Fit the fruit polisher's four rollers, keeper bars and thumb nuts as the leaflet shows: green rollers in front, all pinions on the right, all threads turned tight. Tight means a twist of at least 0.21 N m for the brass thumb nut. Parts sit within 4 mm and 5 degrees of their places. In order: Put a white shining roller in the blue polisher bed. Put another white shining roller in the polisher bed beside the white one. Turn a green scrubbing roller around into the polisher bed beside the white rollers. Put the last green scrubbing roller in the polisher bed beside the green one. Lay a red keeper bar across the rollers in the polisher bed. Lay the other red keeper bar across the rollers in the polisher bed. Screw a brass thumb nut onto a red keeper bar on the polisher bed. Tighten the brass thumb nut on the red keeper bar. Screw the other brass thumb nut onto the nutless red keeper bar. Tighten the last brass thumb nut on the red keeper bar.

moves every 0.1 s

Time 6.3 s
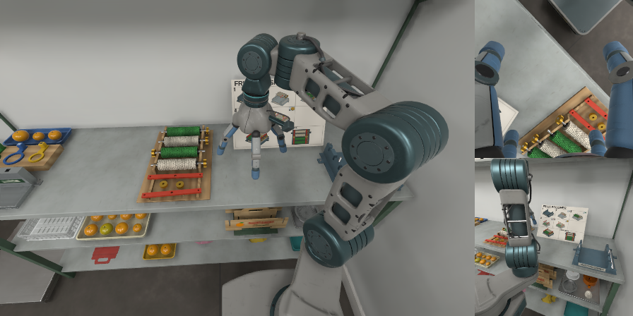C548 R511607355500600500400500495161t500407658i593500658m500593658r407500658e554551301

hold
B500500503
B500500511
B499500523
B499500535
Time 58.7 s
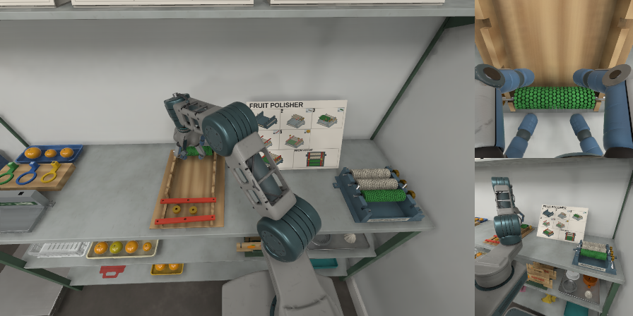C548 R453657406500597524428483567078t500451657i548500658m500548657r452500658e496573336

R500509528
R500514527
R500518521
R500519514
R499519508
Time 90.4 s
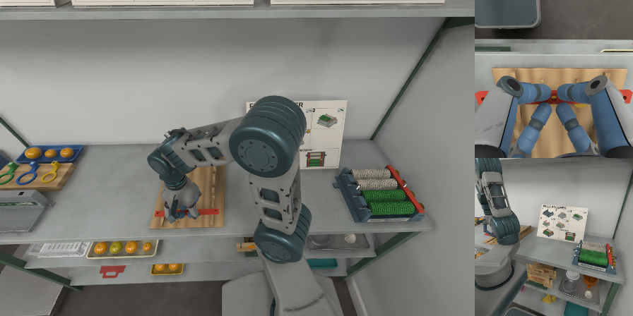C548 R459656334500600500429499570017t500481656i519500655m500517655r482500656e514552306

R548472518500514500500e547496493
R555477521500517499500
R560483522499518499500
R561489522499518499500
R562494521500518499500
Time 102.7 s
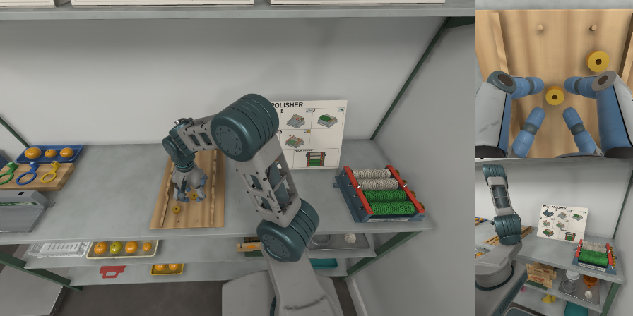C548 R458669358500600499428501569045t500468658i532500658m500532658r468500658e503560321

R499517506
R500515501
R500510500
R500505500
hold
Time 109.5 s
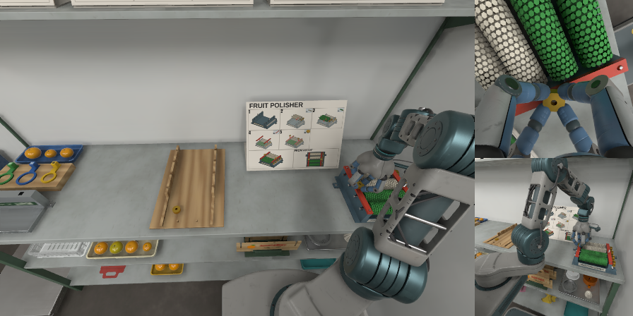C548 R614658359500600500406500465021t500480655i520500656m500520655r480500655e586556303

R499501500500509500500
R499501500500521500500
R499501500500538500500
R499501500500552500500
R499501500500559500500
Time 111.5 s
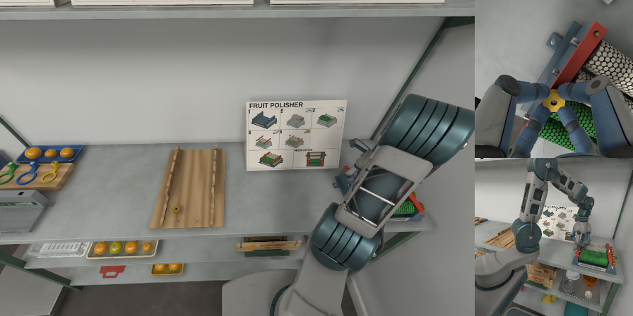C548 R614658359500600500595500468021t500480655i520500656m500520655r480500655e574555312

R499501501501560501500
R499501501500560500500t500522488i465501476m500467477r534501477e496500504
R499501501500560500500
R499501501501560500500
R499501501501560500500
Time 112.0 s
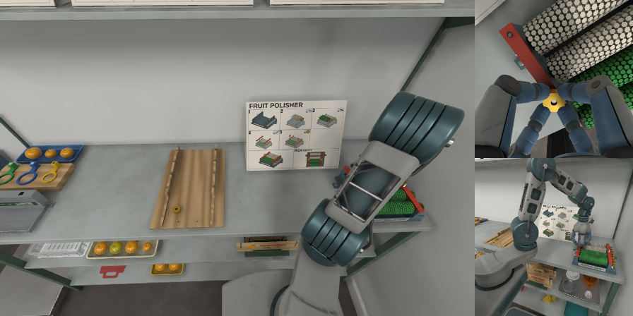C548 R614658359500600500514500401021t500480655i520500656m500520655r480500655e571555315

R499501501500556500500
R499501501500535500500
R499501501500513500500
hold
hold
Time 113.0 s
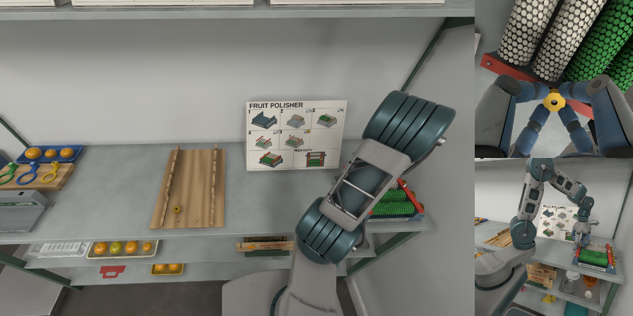C548 R614658359500600500481500402026t500478656i523500657m500522656r479500656e570555316

R500501501500447500500t500492501i507500500m500508501r491500501
R501500500500442500500t500493501i508500500m500510501
R500499500500441500500t500495501m500509501r494500501
R500500500500441500500i503500501m500503501r497500501
R500500500500441499500e509499493
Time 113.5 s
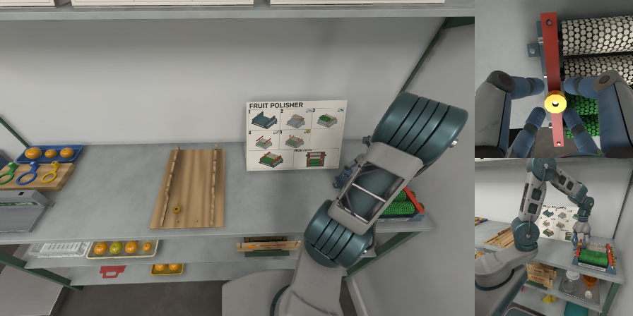C548 R614658359500600500575500434045t500469657i532500657m500533657r470500657e573555314

R500500500500441499500
R501499499500441500500r499500500
R500499500500441500500
R500500500500441500500
R500500500499442500500
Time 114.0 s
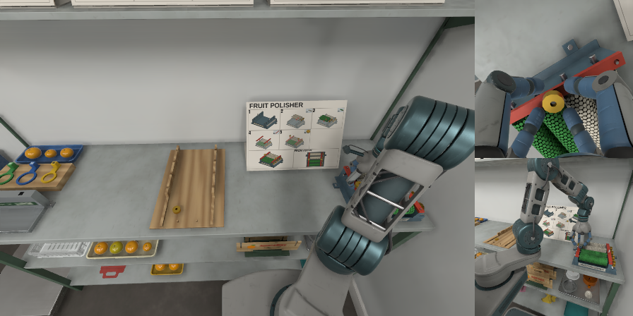C548 R614658359500600501593499536044t500469657i532500658m500532657r469500657e577554310

R500500500499442500500
R500500500500441500500
R500500500500441500500
R500500500500441500500
R500500500500441499500
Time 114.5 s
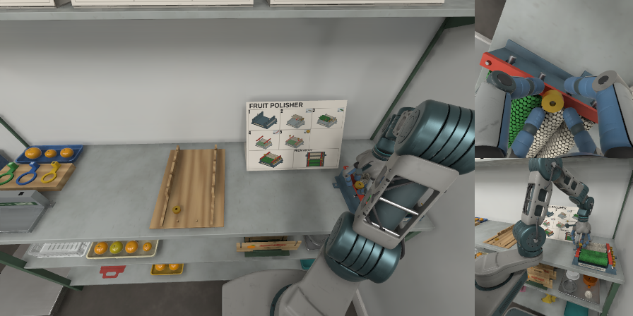C548 R614658359500600500512500599044t500469657i532500658m500532657r468500657e580555308

R500499500500441499500
R500499500500441500500
R500500500500441500500
R500500500500441500500
R500500500500442499500
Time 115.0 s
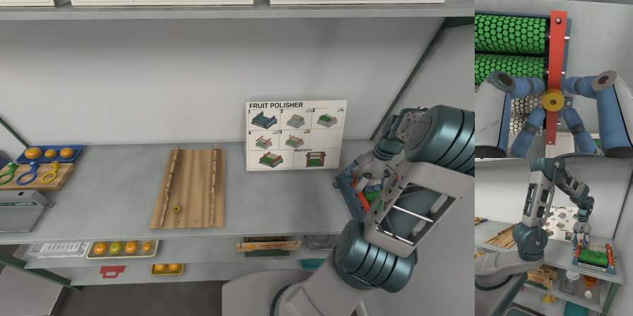C548 R614658359500600501417500556044t500469657i532500658m500532657r468500657e583555305

R500500500500442499500
R500499500500441500500
R499499500500445500500
R499500500500465500500
hold
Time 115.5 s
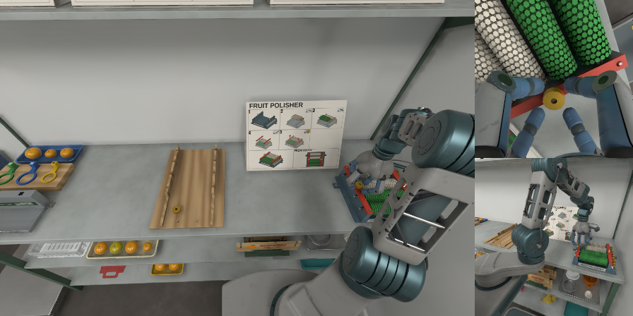C548 R614658359500600500406500466044t500469657i532500658m500532657r468500657e586556304

R500500500500498500500
hold
hold
Rt500505500i494500500m500495500r505500500
Rt500511500i488500500m500489500r511500500
Rm500489500r511500500
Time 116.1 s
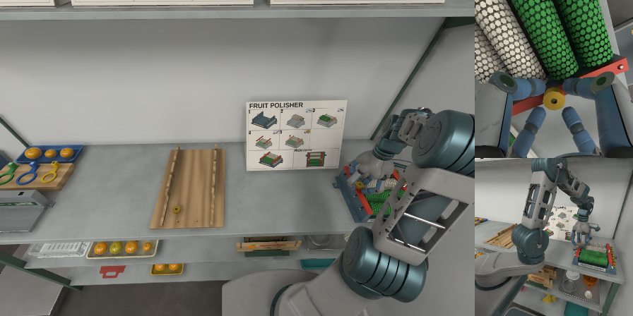C548 R614658359500600500407500464036t500474657i528500658m500528657r472500657e586556303

Rt500505498i490500496m500491497r509500497
Rt500512493i479500488m500480489r520500489
Rt500520488i468500479m500470481r529500481
R500499500500502500500t500520489i468500480
R500499500500514500500t500515492i475500486m500479488r521500488
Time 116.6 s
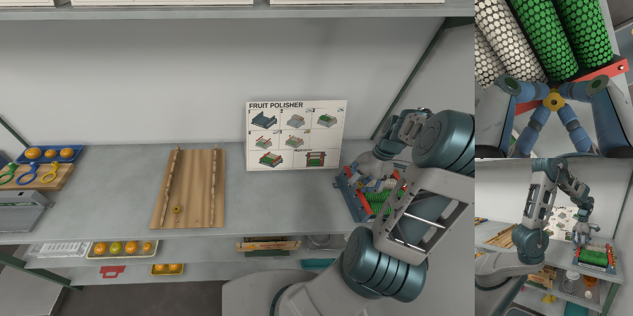C548 R614658359500600500406500465022t500479655i522500656m500520655r481500655e586556304

R500498500500528500500t500514493r520500489e499500499
R499498500500543500500t500516492i474500485m500477487r522500487
R499499500500553500500t500518490i470500482m500474484r526500484
R499499500500558500500t500520489i467500479m500471481r529500481
R499498500500559500500t500522488i466500477m500469480r530500480
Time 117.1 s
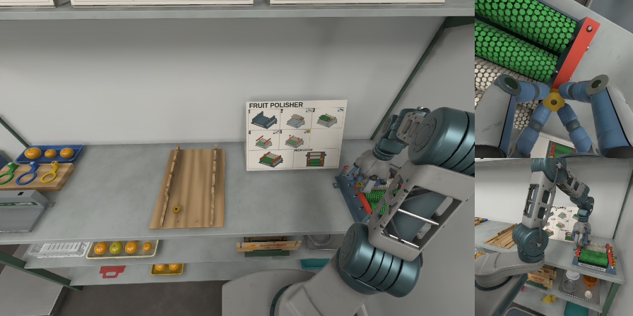C548 R614658359500600500409500542022t500479655i522500656m500520655r481500655e584555305

R499498500500559500500
R499499500500559500500
R498499500500559501500
R498498500500559501500
R498498500500559500500
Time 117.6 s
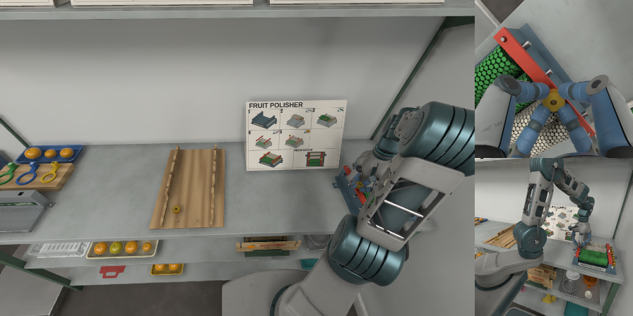C548 R614658359500600500496500600022t500479655i521500656m500520655r481500655e580555307

R498499500500559500500
R498499500501559500500e495499502
R498498500501558501500
R498498500500558501500
R497499501500559501500
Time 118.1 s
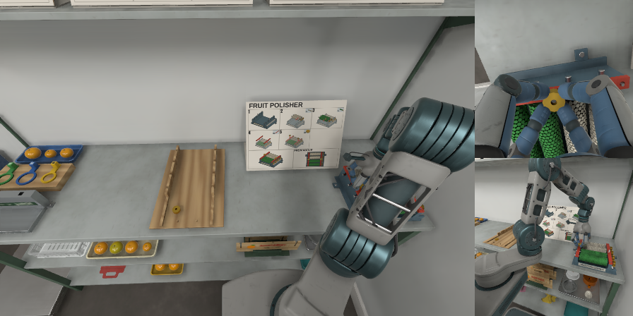C548 R614658359500600500587500550022t500479655i521500656m500520655r481500655e577555310

R497498501500559500500
R498498501500559500500
R498499501500559500500i466499477m500469479r530499480
R498498501501559500500i466499477r530499480
R498498502501558500500i466499477r530499480
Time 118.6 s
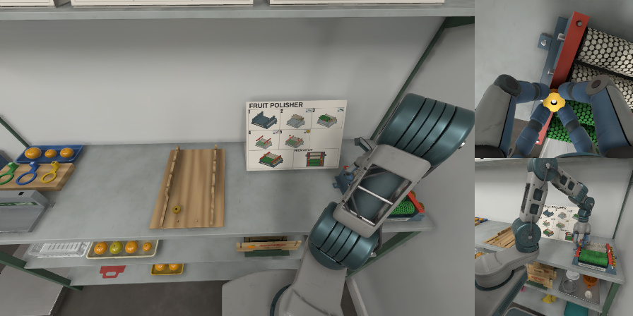C548 R614658359500600500584500446022t500479655i521500656m500520655r481500655e573555313

R498498502501558500500i466499477r530499480
R498498502500559500500i466499477r530499480
R499498502500559500500i466499477r530498480
R499499502500559500500i466498477r530498480
R499498501501555500500i466498477r530498480
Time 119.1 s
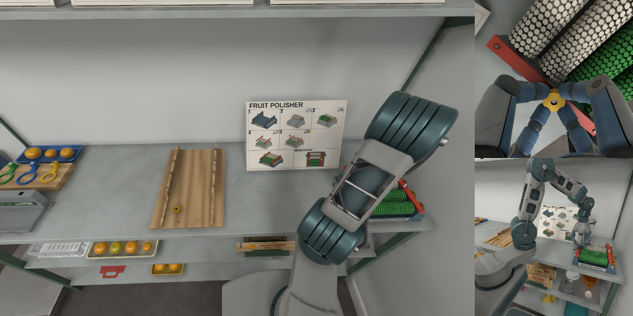C548 R614658359500600500491500400022t500479655i521500656m500520655r481500655e570556316

R499498501501534500500i466498477r530498480
R499498501500513499500i466498477r530498480
Ri466498477r530498481
R499498501500499500500i466498477r530498481
Ri466498477r530498481
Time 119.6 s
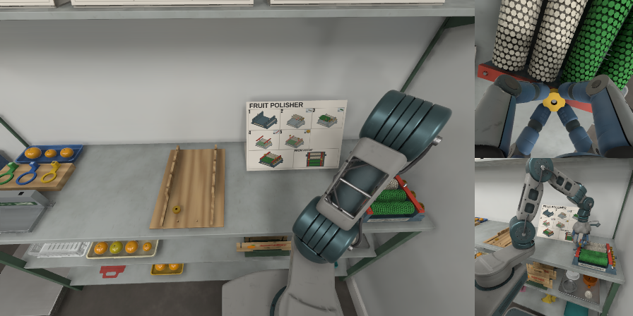C548 R614658359500600500461500408022t500479655i521500656m500520655r481500655e569556316

Ri466498477r530498481
Rt500516491i473498484m500476486r523498486
R500498501500497500500t500506497i490499495m500492496r508499496
R500498501500494500500t500499500i501500500m500501500r499500500
R500499501500485500500t500497500i503500500m500503500r497500500
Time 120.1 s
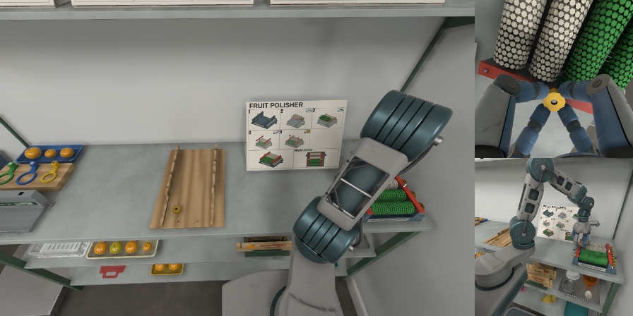C548 R614658359500600500467500406025t500478656i523500657m500522656r479500656e569556316

R500499501500474499500t500495500i505500500m500504500r495500500e504498495
R500499500500460499500t500492501i507500500m500508500r491500501
R500500499500448500500i507500501m500509501
R500500500500442501500i505500501m500507502r494500502
R500500500500441500500t500498501i502500501m500503501r497500501
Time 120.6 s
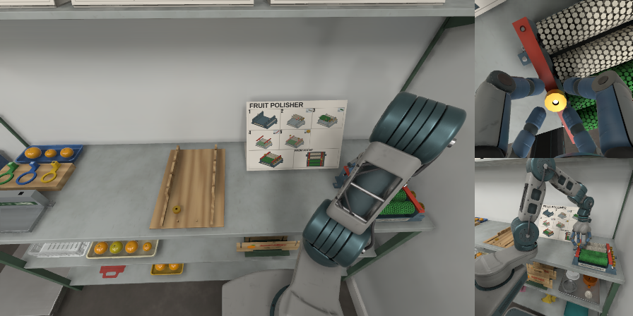C548 R614658359500600500550500413043t500470657i531500657m500531657r470500657e572555314

R500500499500441500500r498500501
R500500500500441500500
R501500500500441500500
R501500500500441500500
R500500500500441500500
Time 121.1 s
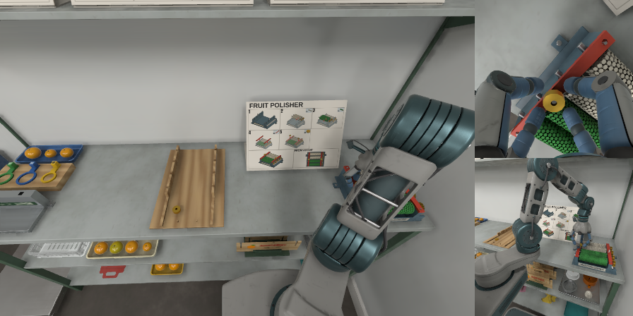C548 R614658359500600501600500504044t500469657i531500658m500532657r469500657e575555311

R500500500500442500500
R500500500500442500500
R500500500500441499500
R500500500500441499500
R500500500499441500500
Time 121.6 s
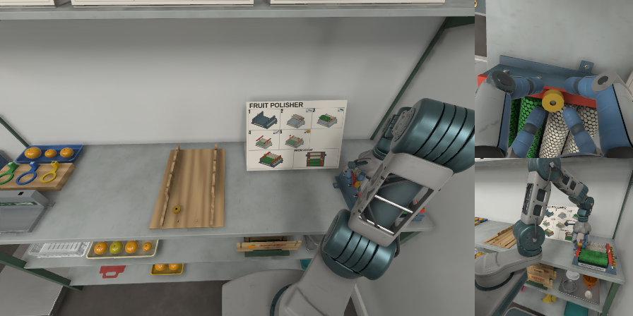C548 R614658359500600501543499590044t500469657i531500658m500532657r469500657e578555309

R500500499499441500500e510501494
R500500500500441500500
R500499500500441500500
R500500500500441500500
R500500500500442499500
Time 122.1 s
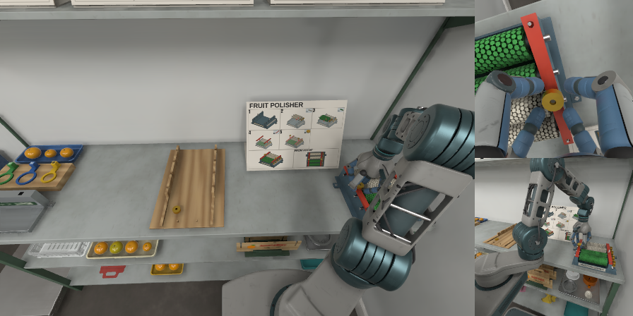C548 R614658359500600500440500580044t500469657i531500658m500532657r469500657e583555306

R500500500500442499500
R500500500500441500500
R500500500500441500500
R500499499500441500500
R500499500500445499500
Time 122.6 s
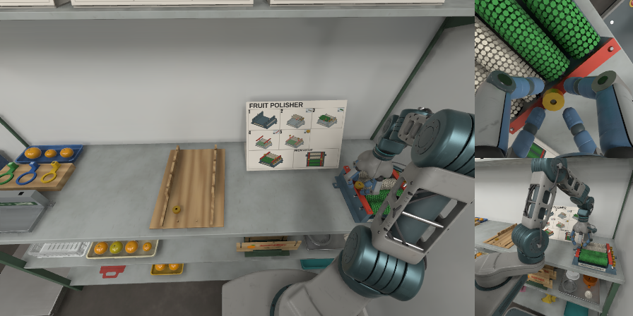C548 R614658359500600500401500484044t500469657i531500658m500532657r469500657e585556304

R500500500500465499500
R500500500500487500500
hold
R500500500
Rt500505500i494500500m500495500r506500500
Rt500512500i488500500m500488500r511500500
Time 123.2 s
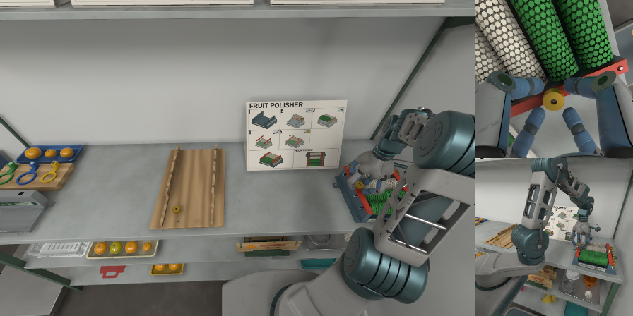C548 R614658359500600500407500464043t500470657i531500658m500531657r470500657e586556303

hold
Rt500506497i489500495m500490496r510500496
Rt500513493i479500488m500480489r521500489
Rt500516490i473500484m500475485r526500485
R500499500500502500500t500518491i471500483m500474485r527500484
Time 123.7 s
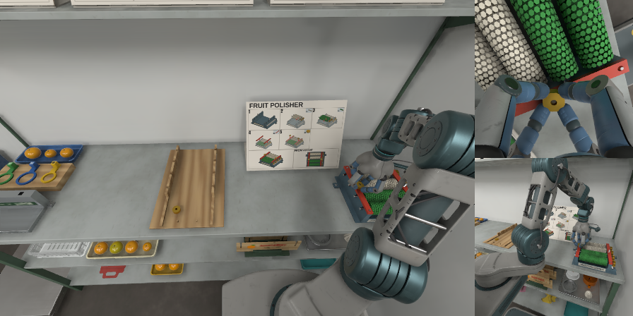C548 R614658359500600500407500464023t500479656i521500656m500521656r480500656e586556303

R500499500500514500500t500521488i467500478m500469480r532500479
R500499500500528500500t500522488i466500477m500468479r533500478
R500498500500543500500
R500498500500553500500i466500477
R500499500500558500500
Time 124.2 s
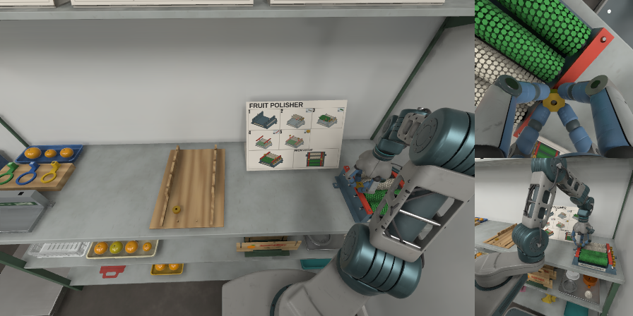C548 R614658359500600500402500522022t500479656i521500656m500520656r480500656e584556304

R499499500500559500500
R499498500500559500500
R499498500500559500500e497499502
R499499500500559501500
R499499499501559501500
